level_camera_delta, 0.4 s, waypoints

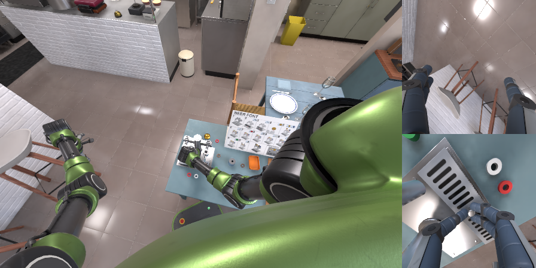R -44 992 353, -5 100 -4, -69 -6 -72, 2, tips 0 -9 144, 12 10 146, -12 10 146. L -665 775 357, -33 88 35, 32 45 -83, 126, tips 0 75 145, 12 -74 147, -12 -74 147. Base. Head -23 60. Camera 1819, 0 87 50, 100 0 0

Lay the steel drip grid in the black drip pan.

R499502504500499500498t500504499i500495498m500496499 L500500500500500500500
